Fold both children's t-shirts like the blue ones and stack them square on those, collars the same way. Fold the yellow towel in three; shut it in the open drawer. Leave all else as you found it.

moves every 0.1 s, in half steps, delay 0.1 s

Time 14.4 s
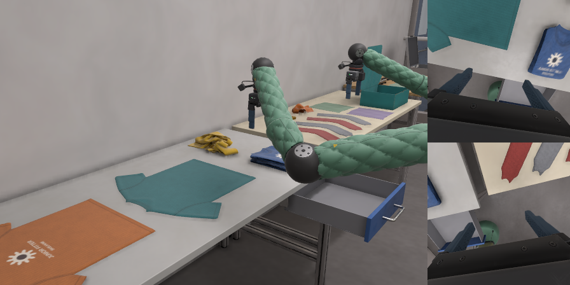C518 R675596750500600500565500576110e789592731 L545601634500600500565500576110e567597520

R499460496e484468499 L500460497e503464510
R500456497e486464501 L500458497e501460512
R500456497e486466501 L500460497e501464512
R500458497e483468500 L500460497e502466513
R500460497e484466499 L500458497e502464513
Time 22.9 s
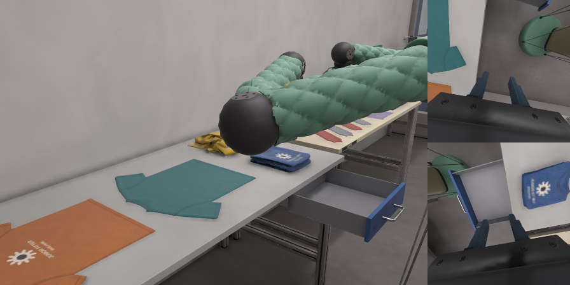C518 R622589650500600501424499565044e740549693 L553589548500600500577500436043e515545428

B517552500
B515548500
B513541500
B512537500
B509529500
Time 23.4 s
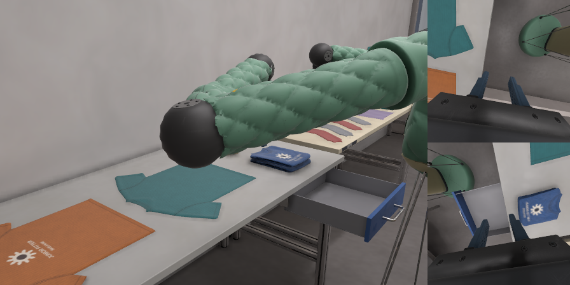C518 R598589634500600501424500565044e716549678 L528589533500600500577500436043e491545413

B507522500
B505515500
B502508500
B502502500
B505500500
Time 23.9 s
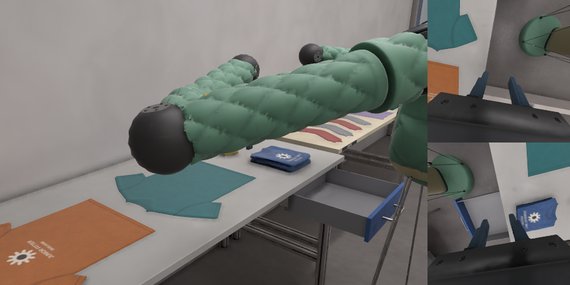C518 R589589628500600501424500565044e707549672 L519589527500600500577500436043e481545408

B508500500
B513501500
B518501500
B521501500
B524502500
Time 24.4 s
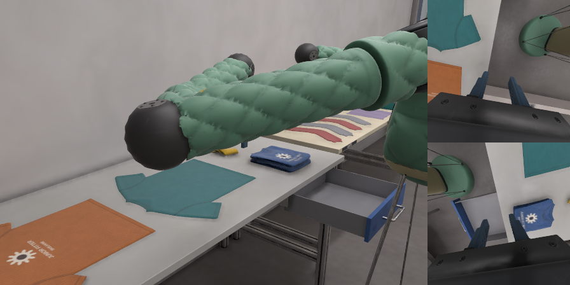C518 R584589632500600501424499564044e701549675 L515589530500600500577500436043e476545411

B528502500
B531502500
B532503500
B533503500
B536503500
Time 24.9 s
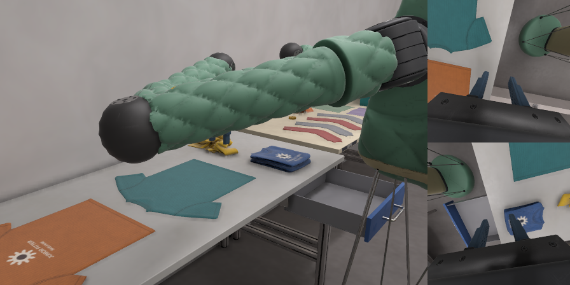C518 R571589641500600501424500564044e689549684 L502589539500600500577500436043e464545420

B536503500
B534503500
B534503500
B534502500
B530502500
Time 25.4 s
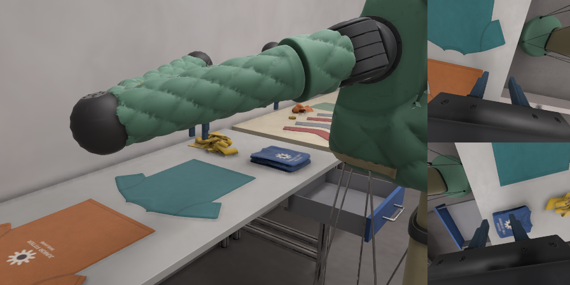C518 R555589652500600501424499564044e673549696 L486589551500600500577500436043e448545431

B528503500
B526502500
B522502500
B518502500
B514501500
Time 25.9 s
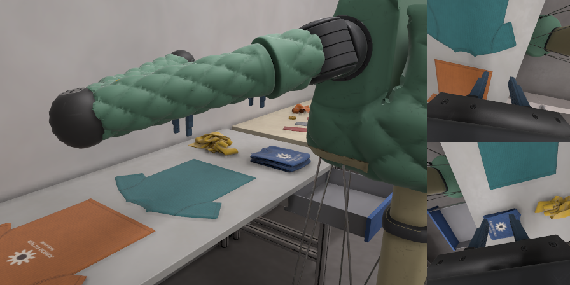C518 R543589661500600501424500564044e661549704 L473589559500600500577500436043e436545439

B510500500
B506500500
hold
hold
hold
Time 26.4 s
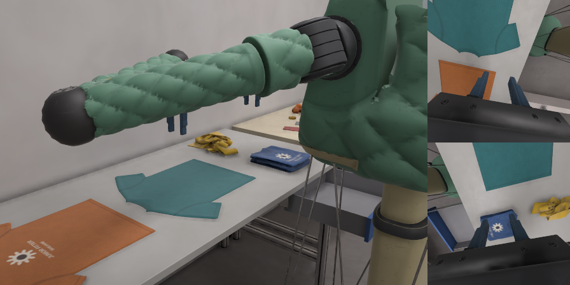C518 R539589664500600501424500564044e657549707 L470589562500600500577500436043e432545442

hold
hold
R499506496 L506506501
R500516490 L514516499
R500534483 L526532498
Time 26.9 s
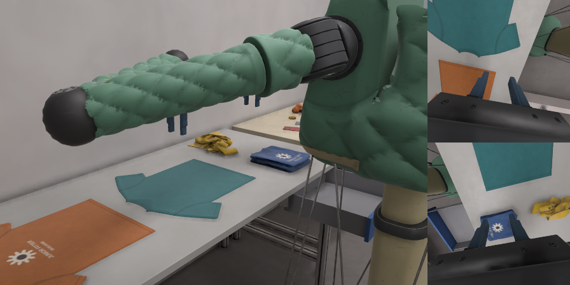C518 R539590664500600501424500564044e657549707 L470590562500600500577500436043e432545443

R499550476 L534548499
R497564472 L540562500
R496574471 L543572501
R496578471 L541576502
R497578472 L541576502
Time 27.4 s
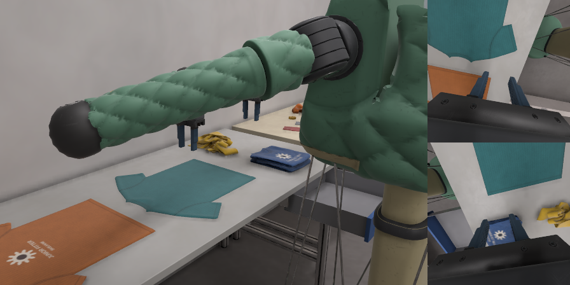C518 R538605658500600501424500564044e655557705 L479605562500600500577500436043e433554445

R495576474 L538576501
R497576475 L534576499e509540516
R498578477 L530578500e509538516
R497576480 L527578500
R497580482e485534486 L526580501
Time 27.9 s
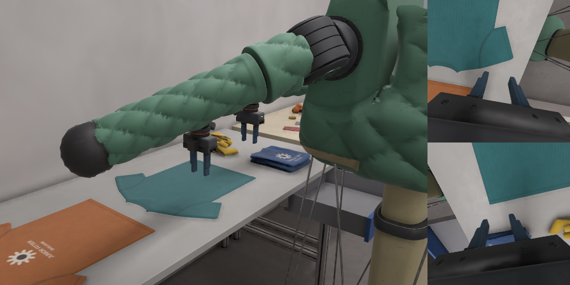C518 R537627651500600501424500564044e652568702 L489627563500600500577500436043e436565449

R497578482e485532486 L523578501
R497578482e484536485 L521580502
R499576486 L516578501
R497570490500500500500 L513572500
R497560490 L512562499
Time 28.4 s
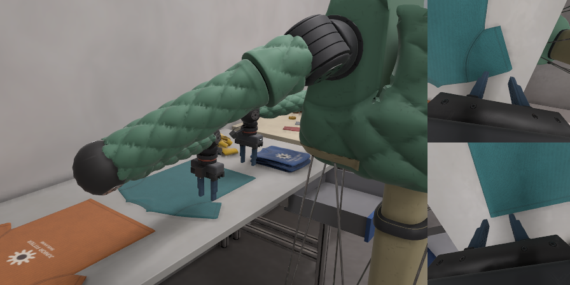C518 R536650647500600501424500565044e650577698 L494650564500600500577500436043e440577452

R500542493 L507544500
R500522497 L504524499
R502508499 L503508500
R502500499 L502500499
hold
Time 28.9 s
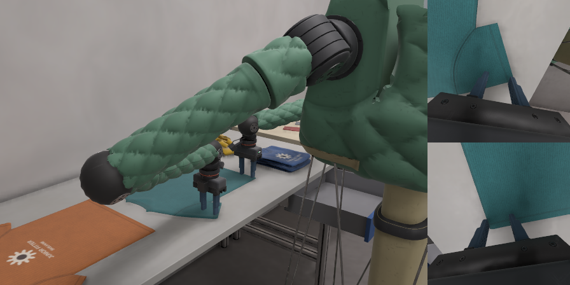C518 R535661646500600500424500564044e648582695 L496661564500600500577500436043e443582453

hold
hold
R500500497 L502500499
R500502497 L502502499
R502504499 L502504499
R502504499
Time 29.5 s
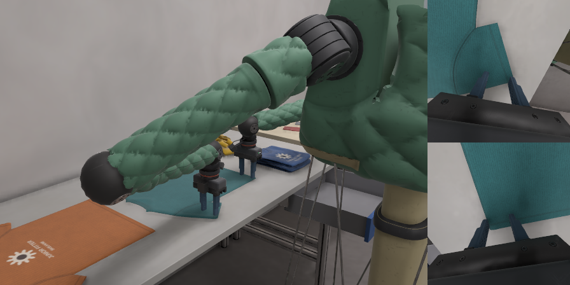C518 R535661645500600500424500564044e648582695 L496661564500600500577500436043e443582452

R502504499 L502502499
R502504499 L502502499
R502504499 L502504499
R502502499
R502502499 L502502499
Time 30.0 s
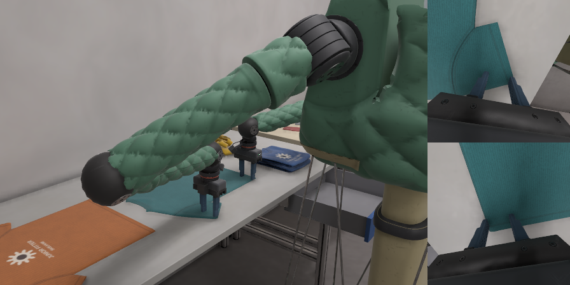C518 R535663646500600500423500564044e648583695 L496663564500600500577500436043e443583453

R502504499 L502502499
hold
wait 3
R502500499 L502500499
R502502499 L502502499
L502504499
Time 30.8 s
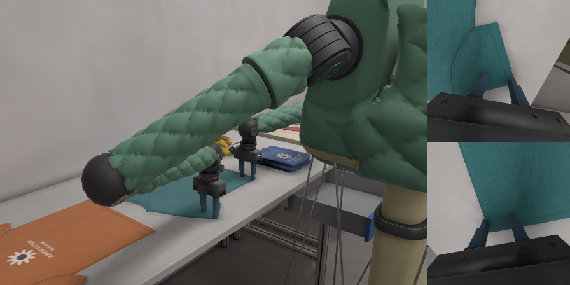C518 R535664646500600500424500564044e648583695 L496664564500600500577500436043e443583453

R502504499 L500504497
hold
L502504499
hold
hold
L502502499
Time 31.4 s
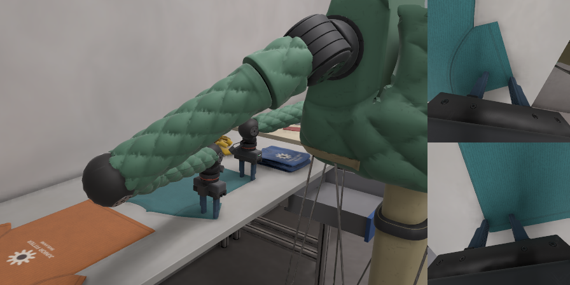C518 R535664646500600501424499564044e648583695 L496664564500600500577500436043e444583453

hold
R502502499
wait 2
R500502500499500498493 L500502500500500500493
R497504502 L497502502
R495504504 L494502505
R495502504 L494502505500500500493
R495502504500500500493 L494502505
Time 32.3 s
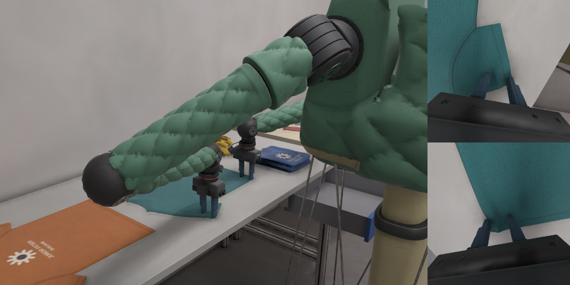C518 R534664646500600500424500564037e648583695 L495664565500600500576500436030e443583453

R495504506 L494502505501500502493
R495502506500500500493 L491502504
R495502506 L492502503500500500493
R495504504500500500493 L495502504
L497502502500500500494
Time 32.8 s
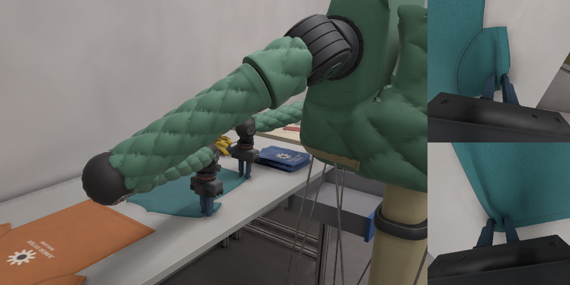C518 R532664648500600501424500564016e646583695 L493664566500600500576500435016e443583454

R503502500500500500494
L499502498500500500497
R503504500499500498497
L500502497501500502497
R502504499500500500497
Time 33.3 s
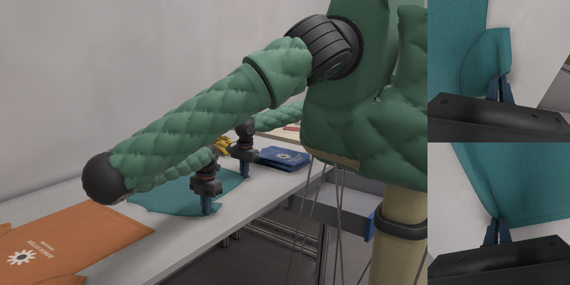C518 R532664648500600500424500564005e646583695 L493664567500600500576500435003e443583454

hold
hold
hold
R503496500496500495500 L499482498495500496504
R501490502494500492504 L496462501491500494500
R500484503493500490500 L493454508491500492500
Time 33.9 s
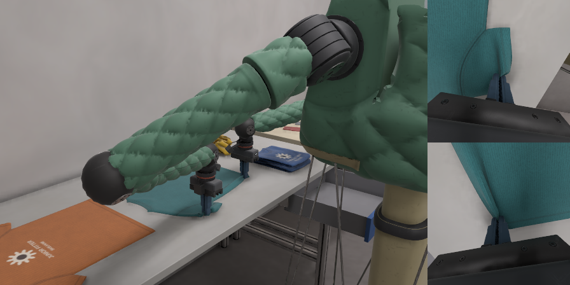C518 R532664648501600499423502564003e646583695 L493663567501600499576499435003e443582454

R498480501493500490500 L490452510493500490500
R497480502492500493500 L486452511493500490500
R495482504492500493500 L482454513491500492500
R494484505493500490500 L479460518491500492500
R492482506493500490500 L475460523494500492500
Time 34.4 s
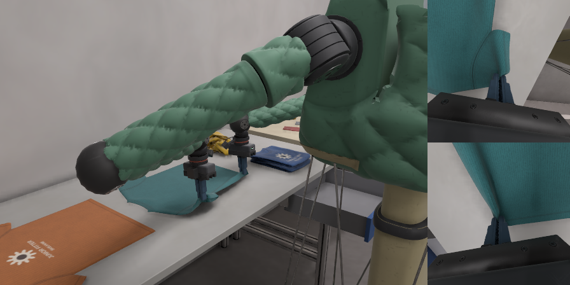C518 R531660649509599492424512564003e643582696 L489651570509599491576487436003e439577458

R492484509493500490500 L471464524493500490500
R492486509493500490500 L467466527491500492500
R490486507493500490500 L466468528492500493500
R489486508492500493500 L465472531494500492500
R489488508492500493500 L462476533493500490500
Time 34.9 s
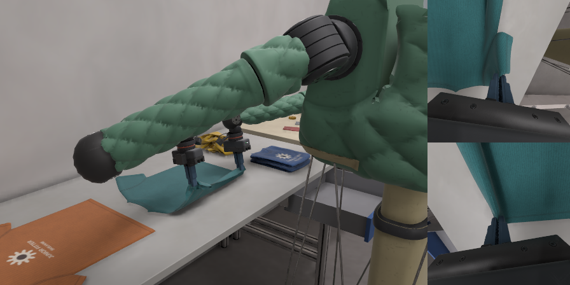C518 R528656652518597485426523563003e637581696 L480641577517597484575477438003e436574465

R488490511493500490500 L461480534493500490500
R487492510493500490500 L458486534492500493500e492492546
R487492510494500492500 L461490531492500493500e492492543
R494494505 L477492519
R500496500499500498500
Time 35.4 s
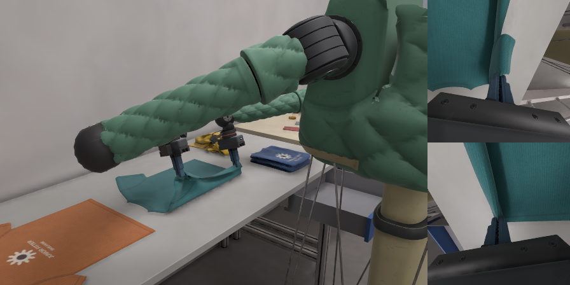C518 R524654655525594479428533561003e632581696 L469637587525594478572466440003e434571475

L503498498
hold
R502498499
hold
hold
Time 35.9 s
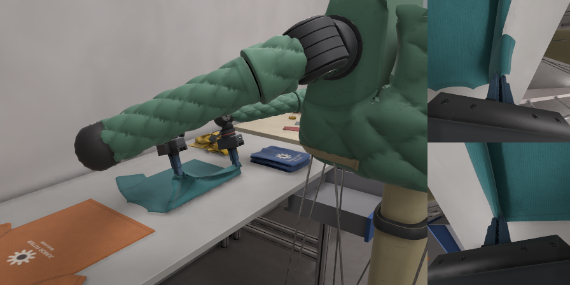C518 R524654655526594478428534560003e631581696 L468637587526594477572466440003e434571476

hold
hold
hold
hold
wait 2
R490494507496500495500 L480494517498500494500
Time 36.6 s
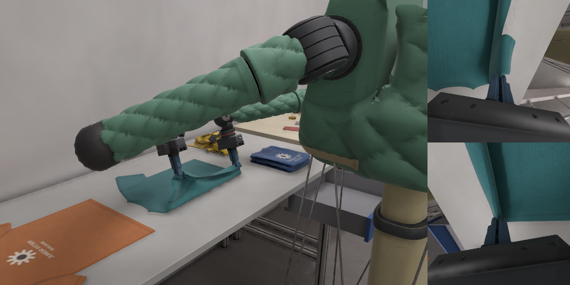C518 R524654655526594478428534560003e631581696 L468637587526594477572466440003e434571476

R483490515494500492500 L461492534496500491500
R482494516494500492500 L456498538494500492500
R484498512494500492500 L458506534494500492500
R486498511493500490500 L461510534494500492500
R488498511493500490500 L463514530492500493500
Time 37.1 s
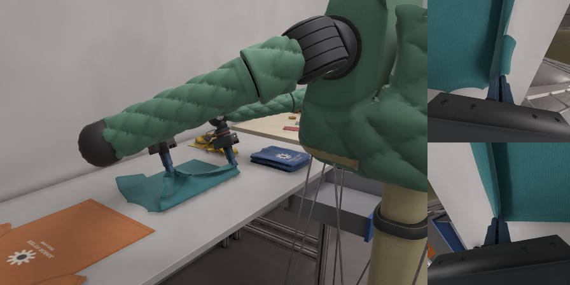C518 R520653658532591473430542558003e625581696 L459637595532591473569458441003e434572484

R489502508492500493500 L466518528492500493500
R490504507492500493500 L467522527494500492500
R490506507494500492500 L471526524494500492500
R490506507494500492500 L474530522494500492500
R494508505493500490500 L476534518492500493500e512512560
